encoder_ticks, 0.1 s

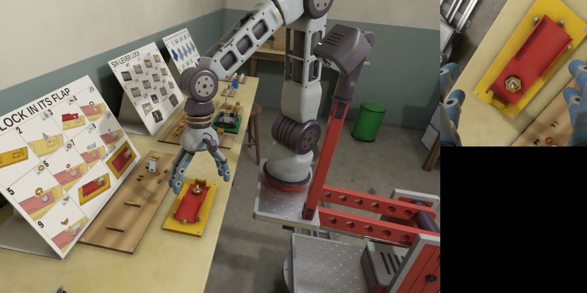R joints -45 6 123 13 51 -1, 574 322 74, -10 14 -98, 79 61 1, 124, tips 18 -69 147, 18 72 147, -18 71 147, -18 -72 147. Torso joints 245. Base. Camera 440 942 539, 12 -86 -49, -98 -19 8
1531,2112,3446,2197,2623,2041,124,18,-69,147,18,72,147,-18,71,147,-18,-72,147,245,0,0,2048

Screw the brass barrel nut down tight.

1531,2113,3450,2198,2618,2039,106,18,-59,147,18,62,147,-18,61,147,-18,-62,147,245,0,0,2048
